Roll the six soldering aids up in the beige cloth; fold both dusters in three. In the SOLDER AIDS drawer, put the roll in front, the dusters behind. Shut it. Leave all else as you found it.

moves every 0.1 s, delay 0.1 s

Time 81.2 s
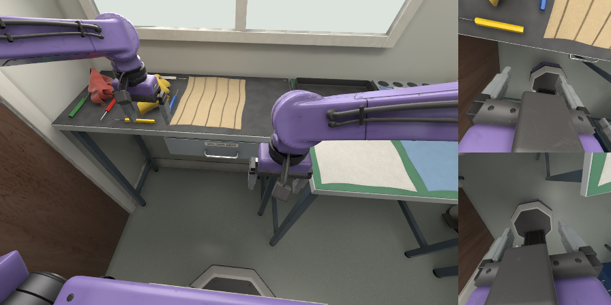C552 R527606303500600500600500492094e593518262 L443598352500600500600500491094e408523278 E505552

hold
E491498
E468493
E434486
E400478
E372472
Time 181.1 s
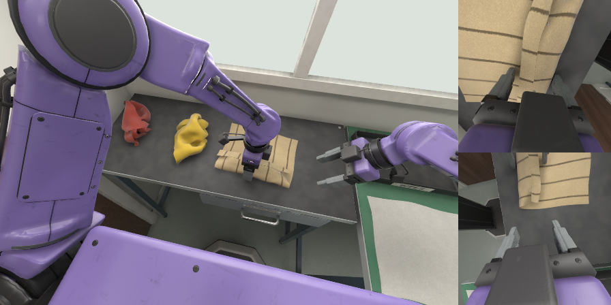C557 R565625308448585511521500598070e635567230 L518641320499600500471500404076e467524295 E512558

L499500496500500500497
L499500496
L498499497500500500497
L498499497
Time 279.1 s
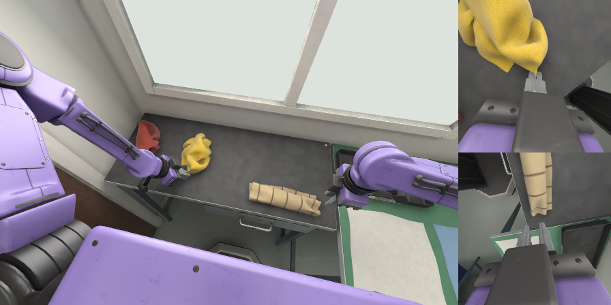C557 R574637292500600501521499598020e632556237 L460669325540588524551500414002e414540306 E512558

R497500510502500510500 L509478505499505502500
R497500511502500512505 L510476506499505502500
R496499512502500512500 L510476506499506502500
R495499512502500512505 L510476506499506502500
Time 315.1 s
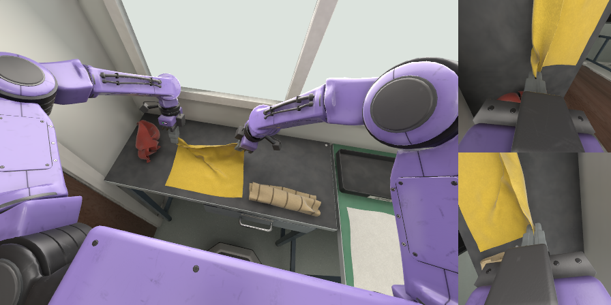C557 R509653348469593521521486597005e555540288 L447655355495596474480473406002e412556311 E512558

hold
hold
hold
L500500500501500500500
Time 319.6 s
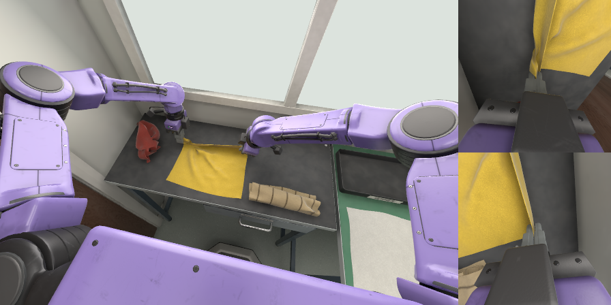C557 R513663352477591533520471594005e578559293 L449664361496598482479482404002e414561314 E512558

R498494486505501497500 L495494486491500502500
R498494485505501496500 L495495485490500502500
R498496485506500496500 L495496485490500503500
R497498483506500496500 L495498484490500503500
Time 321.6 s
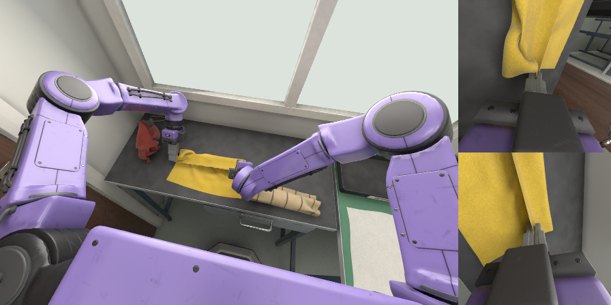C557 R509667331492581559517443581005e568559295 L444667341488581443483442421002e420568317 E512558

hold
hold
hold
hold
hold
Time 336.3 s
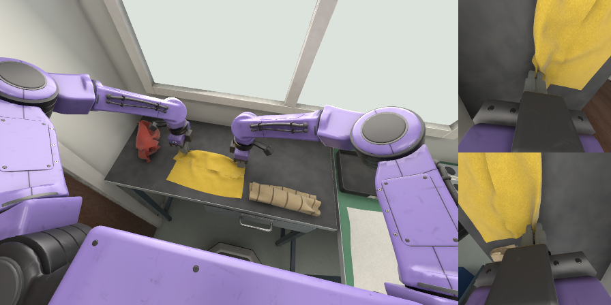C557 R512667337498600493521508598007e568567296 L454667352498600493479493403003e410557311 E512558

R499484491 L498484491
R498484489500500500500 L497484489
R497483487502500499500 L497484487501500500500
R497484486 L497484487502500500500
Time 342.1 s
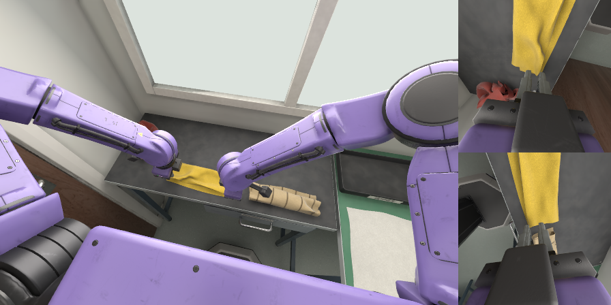C557 R506658307504598517520483596018e563544290 L448658324487598517480514403016e403540299 E512558

R512493503499500506504 L498495504498485499503
R517490505499500508500 L496493506497479498500e498498497
R520488505498500509500 L497493507496476497500e497499496
R520488506498499509500 L497493506496475497500e496499496
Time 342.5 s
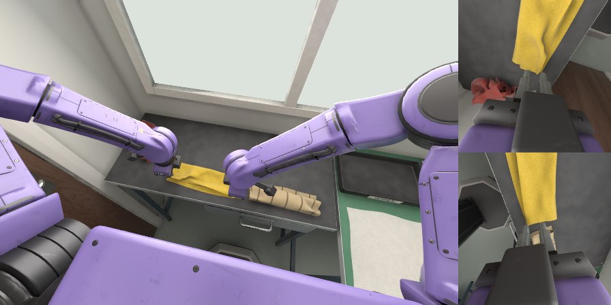C557 R510656308498599516521485596022e573543289 L447656325485598513494513401019e403539298 E512558

R519488505498499509504 L496493507496475497500e498498497
R519488505499499509500 L496492507496475497500e498498497
R519488505499499509500 L496492507496476498503e498498497
R520488505499499509500 L496492507496476498500
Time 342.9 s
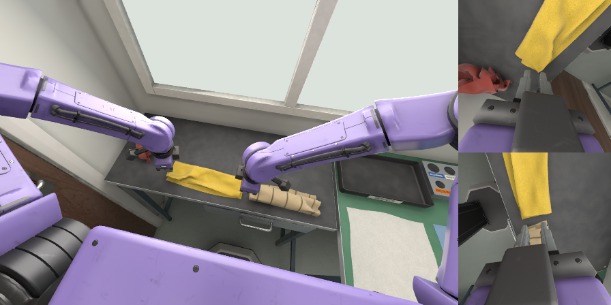C557 R516652310488598514522489597026e586543285 L446654327487599505522508403019e402538297 E512558

R519488506498499509504 L497493506496476498504
R520488505498499509500 L496493507496475497500
R519488505498500509500 L496494506497475497500
R520489505499500508500 L495495506499476498500
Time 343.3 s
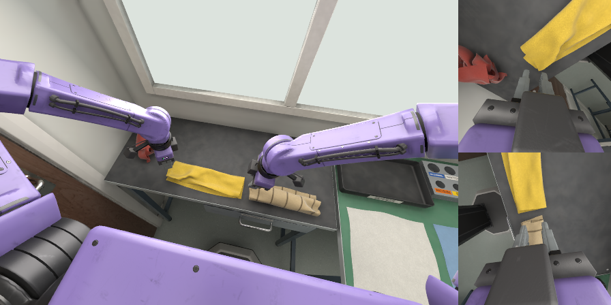C557 R523647312477597512522493597030e599545280 L444651330489599496550502414023e402537296 E512558

R520490504499500508503 L494497505501476500500e501496498
R520491503500499508500 L493499505503476501500e504494499
R520492503500499509500 L492500504505476503500e506493500
R520492503500500509500 L492501504506476503500
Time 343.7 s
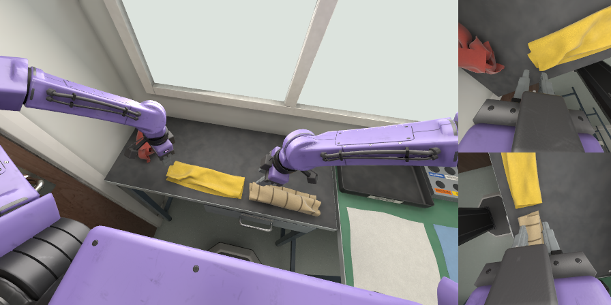C557 R528644313469594511522495598033e610548273 L443651331491599495569503428023e403536296 E512558

R521493503500500508503 L492501503506476504500
R521493503501500508500 L491502503507476503500
R521493502501500508500 L491502503507476503500
R520493502501500508500 L490502503507476503500
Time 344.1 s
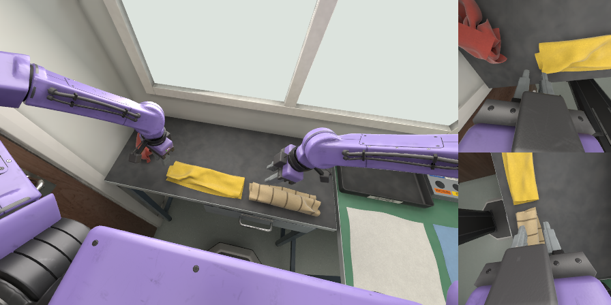C557 R535642314460591512522497598036e619553265 L440651332487599499585511449023e406533296 E512558

R520492502500500508503e523519473 L491502503506476503500e515491502
R520492503500500508500 L491502503506477504500e516492503
R521492503500500509500 L491502503506477504500e516493503
R521493503501500509500 L490503502507477503500e518492503
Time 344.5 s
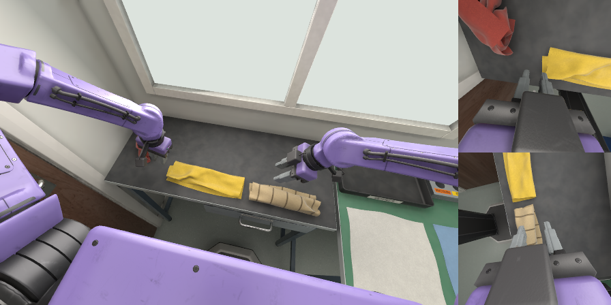C557 R541640315452587512522499598039e626559257 L437652333483599502595517474023e411530297 E512558

R521493503501500508503 L490503502508477503500e518492503
R521493502501500508500 L490504502511478501500
R521493502501500508500 L489506503513479500500
R521494502502500508500 L489507503515480499500
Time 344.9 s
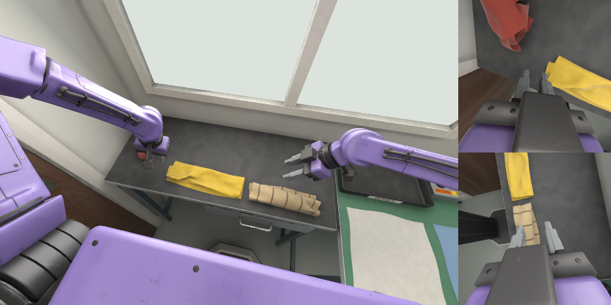C557 R548637316445582513522500598042e630563249 L434653334479598507598521500023e417527298 E512558

R521494502502500508503 L489507502515480499500
R521494501502500508500 L489507502516481499500e528494504
R521494501502500508500 L489507501516481499500
R521494501502500508500 L488508501516481499500
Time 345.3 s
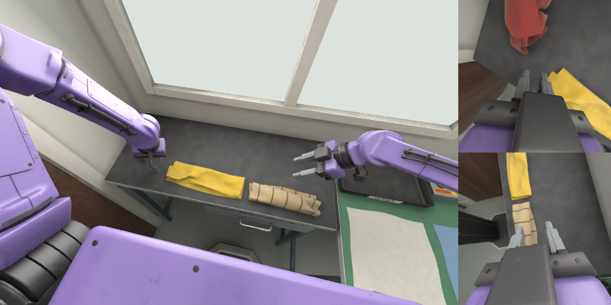C557 R554635317437577514522500598045e633567241 L430655335477596519595518524023e426525299 E512558

R521493502502500508504 L488508501516480498500
R521493502502500508500 L488508503516480498500
R521493502502500508500 L488507503516480498500
R521493502502500508500 L488507503516481498500
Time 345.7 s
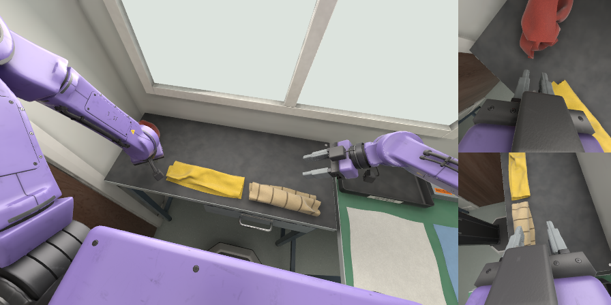C557 R561633317431571516522500597049e634570236 L426658335473592529588511546023e421528301 E512558

R521494501501499508500 L489506502516482499500e470521503
R515496501 L492504501512487499500e476517502
R508498501500500503500
hold
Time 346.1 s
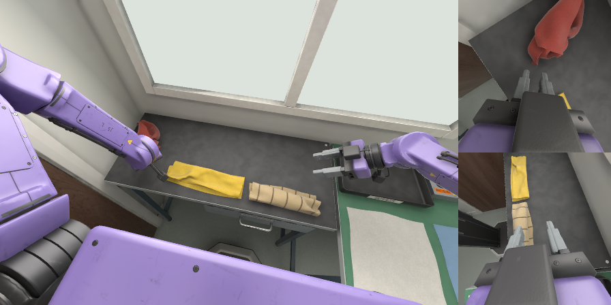C557 R568632318425565516522500598049e635571233 L423660336468587538578501563023e413534301 E512558

hold
hold
L499506502e495508502
L497512504500499500503e490514504
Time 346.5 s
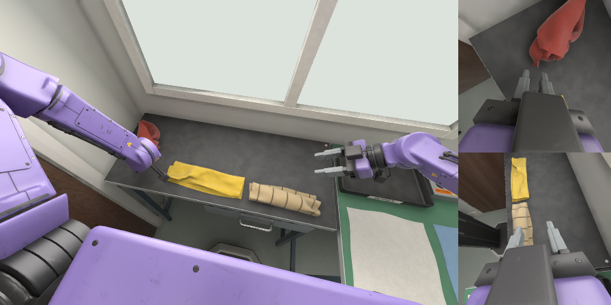C557 R568632318425564517522500598049e635571233 L423660336468586539577500564023e412534302 E512558

L495517505e486520506
L495517506e485521505
L494517506e485521504
L494516507e484520502
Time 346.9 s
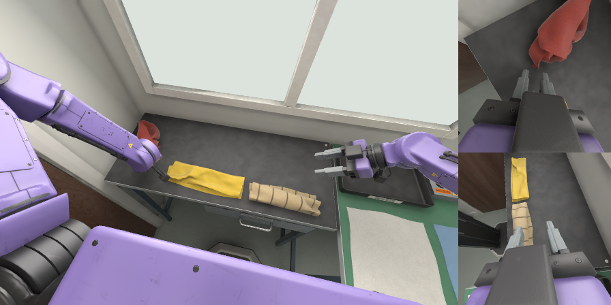C557 R568631318425565517522500598049e635571233 L421665337468587538577500564026e408541303 E512558

L494512508e485517500
L493508509e486513498
L492505510e490509498
L492504510
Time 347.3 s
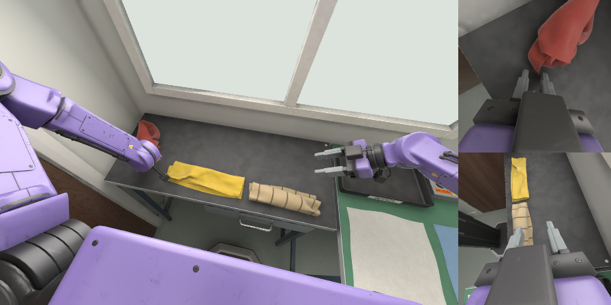C557 R568631318425565517522500598049e635571233 L419669340468587538577500564026e404546303 E512558

L494502507
hold
hold
L500500500500500500494
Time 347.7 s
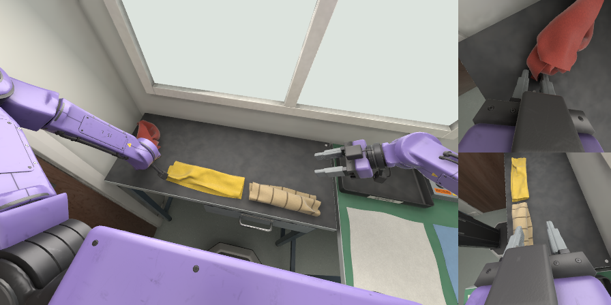C557 R568632318425565517522500598049e635571233 L418669342468586538577500564026e403546303 E512558

hold
hold
hold
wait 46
L500500500500500500490
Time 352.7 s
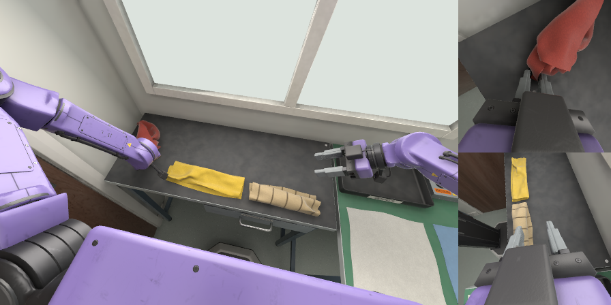C557 R568632318425565517522500598049e635571233 L418670342468586538577500564020e403547303 E512558

L500500500500500500490
L500500500500500500503
hold
L500500500500500500493
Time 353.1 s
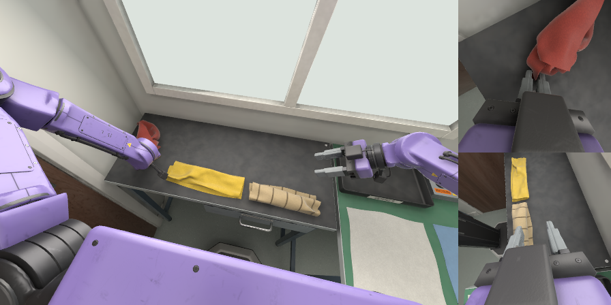C557 R568632318425565517522500598049e635571233 L418670342468586538577500564013e403547303 E512558

L500500500500500500493
hold
L500500500500500500495
hold
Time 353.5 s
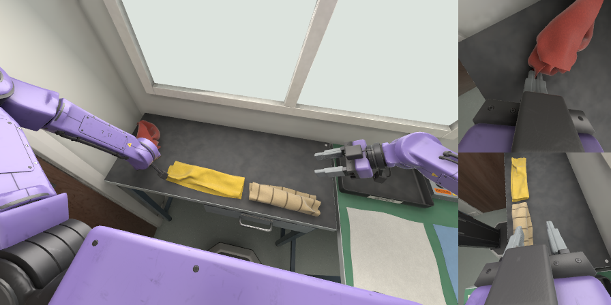C557 R568632318425565517522500598049e635571233 L418670342468586538577500564003e403547303 E512558

hold
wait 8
L501493502499501499500
L503486504499502499500
L505480507498503498500
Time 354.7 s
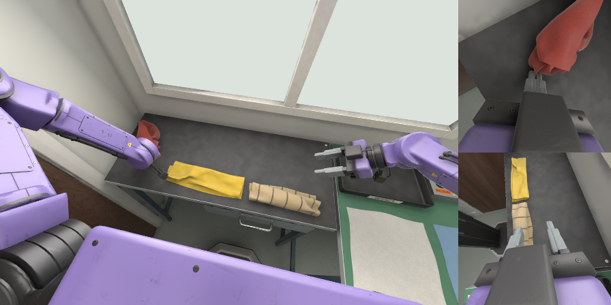C557 R568632318425565517522500598049e635571233 L418668343469587538577500563002e403545302 E512558

L506478508498503499500
L507477509498503498500
L507477508498503499500
L508477509498503499500
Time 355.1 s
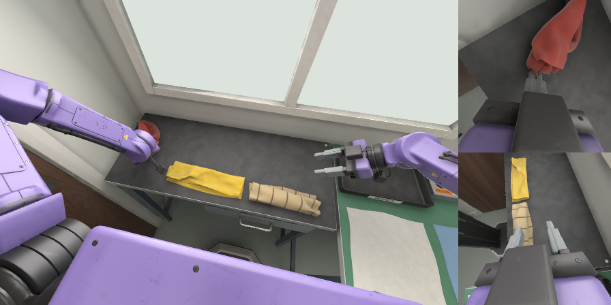C557 R568632318425565517522500598049e635571233 L420661345471588537579500561002e404539299 E512558

L509477509497504499500
L511473511493507502500
L514470512490510504500
L518467514487512507500e527476496
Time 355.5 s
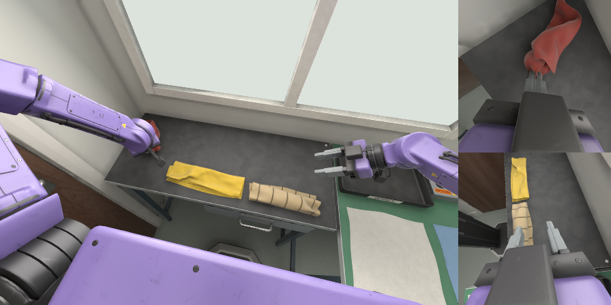C557 R568632318425565517522500598049e635571233 L423654348473590535582503557002e410531297 E512558

L520466515486513508500
L521466515486513508500
L521466515485514508500
L521466514485514507500
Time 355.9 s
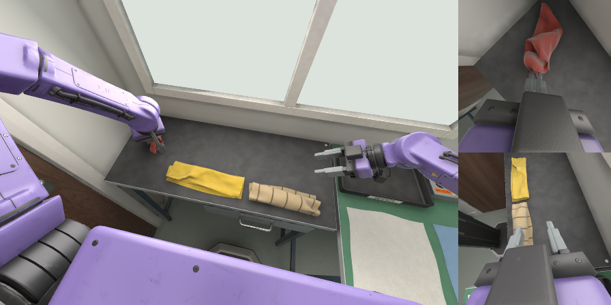C557 R568632318425565517522500598049e635571233 L428643353469592526588517544002e416526296 E512558

L521466514485514507500e507499503
L521466514485513508500e509500505
L521466514485513508500
L521466513485513508500
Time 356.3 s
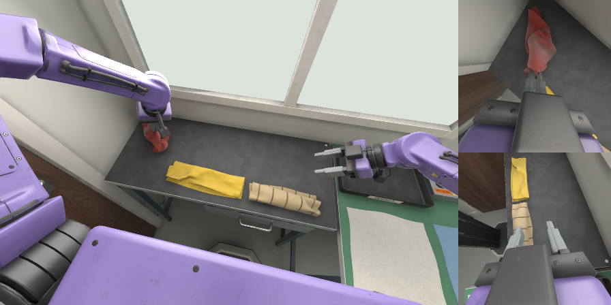C557 R568632318425565517522500598049e635571233 L436631358464592514592532524002e419526298 E512558

L522466511486514508500
L524466509488517505500
L526466506490520502500e506498499
L528467504492522499500e498497496
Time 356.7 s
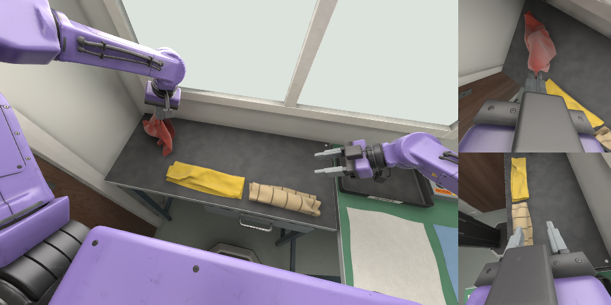C557 R568632318425565517522500598049e635571233 L442622361460591508592539506002e424525299 E512558

L529467502493523497500e494497494
L530468500494524496500e494496494
L531468499494524496500e495496494
L532468498494524496500e496497495
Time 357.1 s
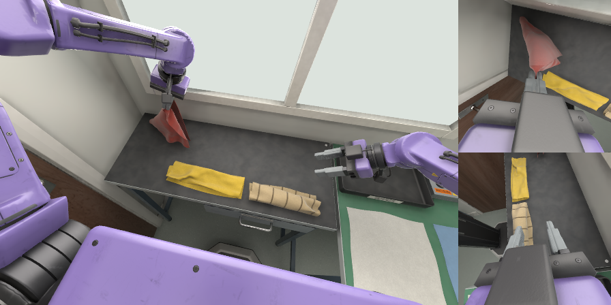C557 R568631318425565517522500598049e635571233 L453610362466594511590535476002e422524297 E512558

L532468498494524496500e497498497
L532469497494524496500
L532469497494524496500
L532469497494524496500
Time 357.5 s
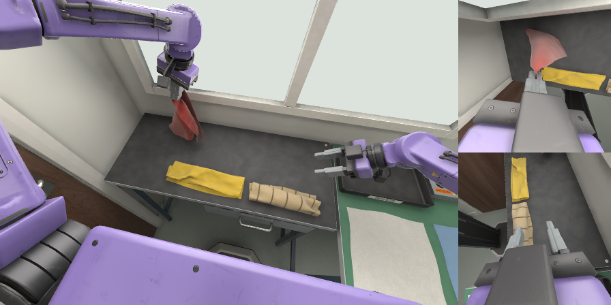C557 R568631318425565517522500598049e635571233 L462601361473595513584530454002e422523296 E512558

L533469496494524495500
L534471495495524495500
L535474493496524495500e502501502
L535477492498525495500e501502502
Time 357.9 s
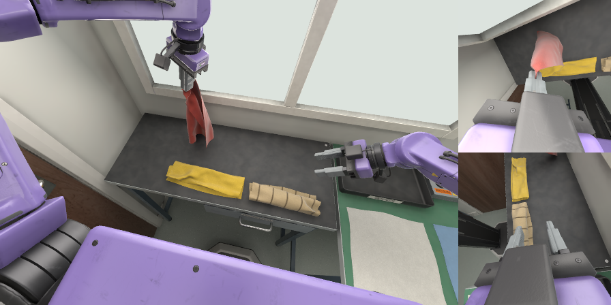C557 R568632318425565517522500598049e635571233 L473590360482597513568522430002e423523296 E512558

L536479490500525494500e499502502
L536481489501524494500e499502501
L537482487501524494500
L538483487501524494500
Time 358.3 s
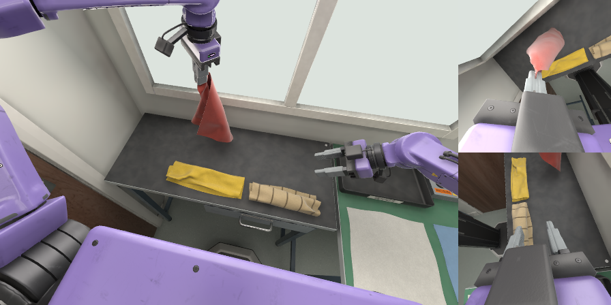C557 R568631318425565517522500598049e635571233 L484585357491598516550519416002e423523297 E512558

L538483486501525493500
L538483486502525493500
L538483486502524493500
L538483486502524493500e504504506
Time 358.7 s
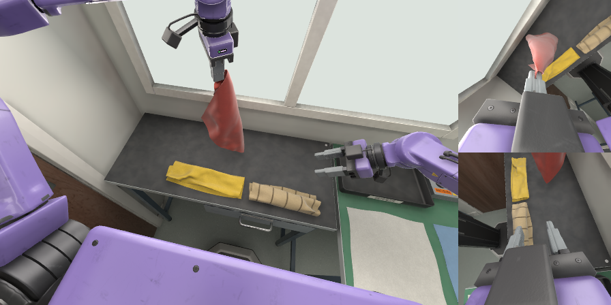C557 R568631318425565517522500598049e635571233 L496579353502598519527518405002e424523297 E512558

L538483486501524493500e506506508
L538483485501525493500e507506509
L538483485501525493500e509506508
L538482485502525493500e510505508
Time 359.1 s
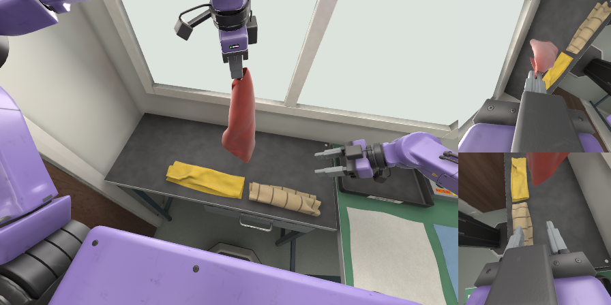C557 R568631318425565517522500598049e635571233 L508574348514597518503518402002e426525300 E512558

L536483486502523494500e511505508
L526488489502517496500
hold
L505498498
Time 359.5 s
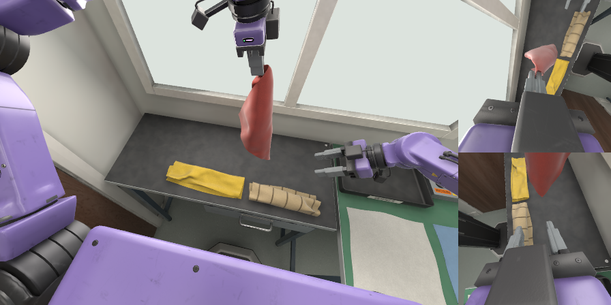C557 R568632318425565517522500598049e635571233 L519569344524596516480521404002e429526302 E512558

L501500499500501499500
hold
hold
hold
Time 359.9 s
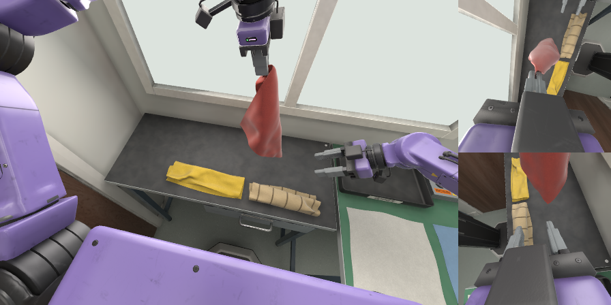C557 R568632318425565517522500598049e635571233 L519569344525596516480521404002e429526302 E512558

hold
hold
hold
hold
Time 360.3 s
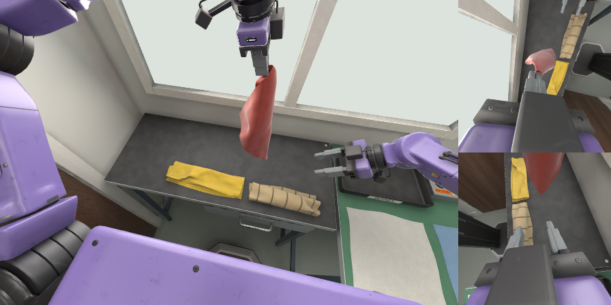C557 R568632318425565517522500598049e635571233 L519569344525596516480521404002e429526302 E512558

hold
hold
hold
hold
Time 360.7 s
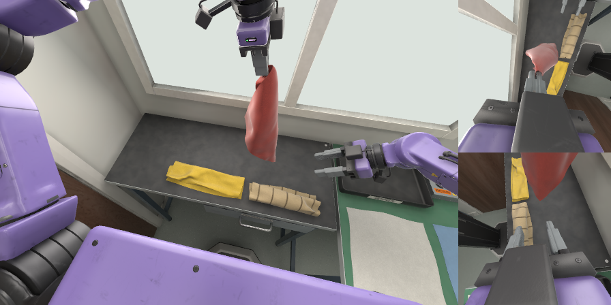C557 R568632318425565517522500598049e635571233 L519569344525596516480521404002e429526302 E512558

hold
hold
hold
hold
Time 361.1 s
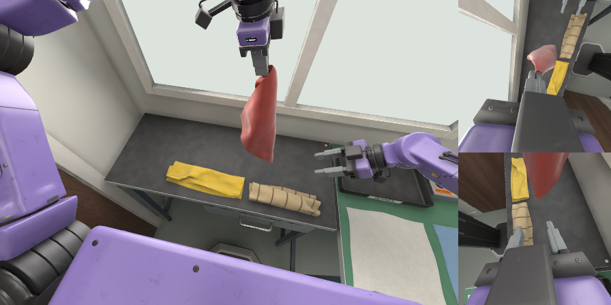C557 R568632318425565517522500598049e635571233 L519569344525596516480521404002e429526302 E512558

hold
hold
hold
hold
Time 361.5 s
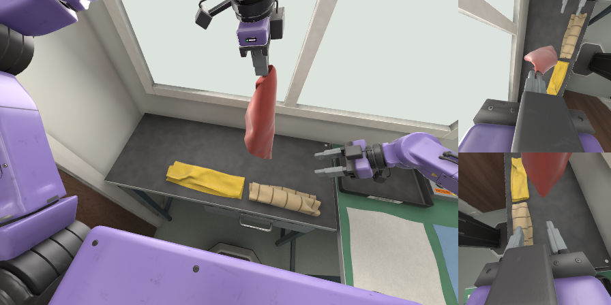C557 R568632318425565517522500598049e635571233 L519569344525596516480521404002e429526302 E512558

hold
hold
hold
hold
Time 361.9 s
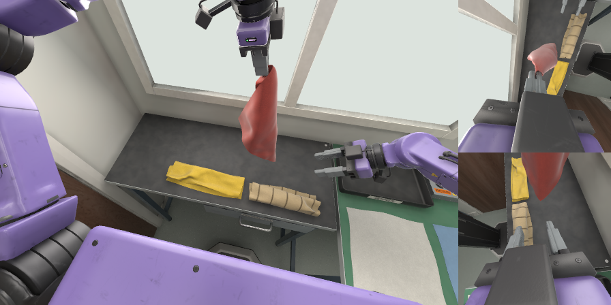C557 R568632318425565517522500598049e635571233 L519569344525596516480521404002e429526302 E512558

hold
hold
hold
hold
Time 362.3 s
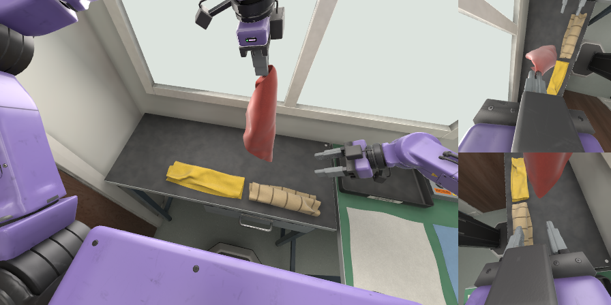C557 R568632318425565517522500598049e635571233 L519569344525596516480521404002e429526302 E512558

hold
hold
hold
hold
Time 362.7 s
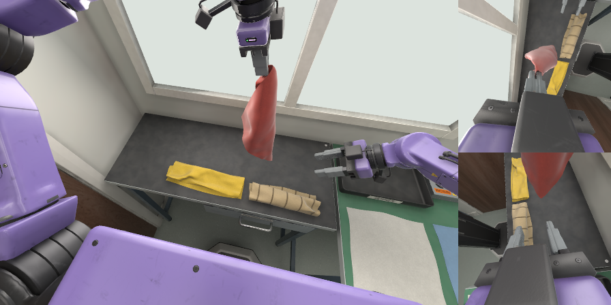C557 R568632318425565517522500598049e635571233 L519569344525596516480521404002e429526302 E512558

hold
hold
hold
hold
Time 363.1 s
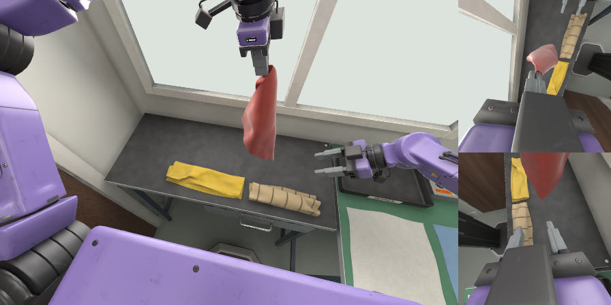C557 R568632318425565517522500598049e635571233 L519569344525596516480521404002e429526302 E512558

hold
hold
hold
hold
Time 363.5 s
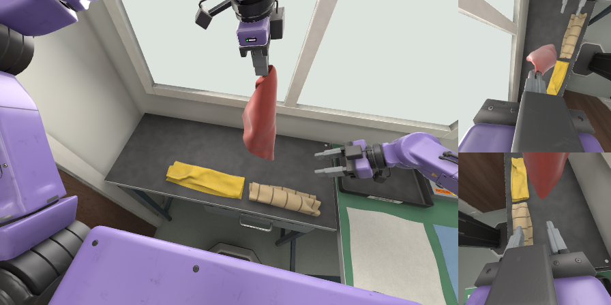C557 R568632318425565517522500598049e635571233 L519569344525596516480521404002e429526302 E512558

hold
hold
hold
hold
